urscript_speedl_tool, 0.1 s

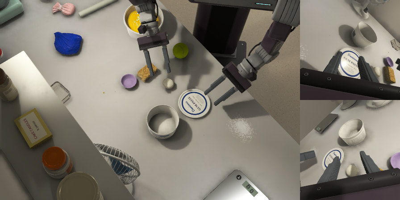R 50 1369 756, 23 56 -80, -96 26 -9, 55. L 248 1394 658, -71 56 -43, -68 -40 61, 45. Camera 2232, 1 91 42, 100 -1 0

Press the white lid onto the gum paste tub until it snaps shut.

speedl(in_tool([-0.029, -0.113, 0.191, -0.07, -0.08, 0.22]), a=5) # right
rq_move(144) # right
speedl(in_tool([-0.042, -0.055, 0.065, 0.08, -0.13, -0.15]), a=5) # left
rq_move(151) # left
